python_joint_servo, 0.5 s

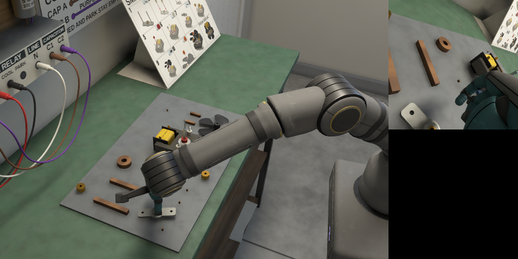R joints -32 51 -1 64 -37 76 112, 556 175 906, 0 0 -100, 37 -93 0, 31, tips 13 10 93, 13 70 95, 5 36 62. Torso joints 531. Base. Camera 339 749 1608, 18 -75 -63, -96 -26 3
arm.servo_j([-0.552, 0.888, -0.017, 1.109, -0.644, 1.327, 1.953])
arm.gripper.move(0.031)
arm.move_thumb(0.013, 0.010, 0.093)
arm.move_index(0.013, 0.070, 0.095)
arm.move_middle(0.005, 0.036, 0.062)
torso.move(0.531)
base.move(0.000, 0.000, 0.000)

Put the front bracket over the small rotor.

arm.servo_j([-0.552, 0.906, -0.018, 1.102, -0.640, 1.324, 1.962])
arm.gripper.move(0.028)
arm.move_thumb(0.013, 0.011, 0.091)
arm.move_index(0.013, 0.067, 0.091)
arm.move_middle(0.005, 0.037, 0.062)
